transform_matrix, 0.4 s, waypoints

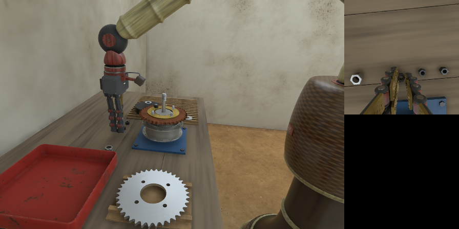R 791 212 40, -1 0 -100, 14 -99 0, 13. Camera 465 744 356, 23 -89 -40, -96 -28 6
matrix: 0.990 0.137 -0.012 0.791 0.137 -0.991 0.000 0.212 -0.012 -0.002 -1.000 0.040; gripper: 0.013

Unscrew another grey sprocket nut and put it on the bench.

matrix: 0.991 0.136 -0.004 0.791 0.136 -0.991 0.002 0.212 -0.004 -0.002 -1.000 0.024; gripper: 0.009
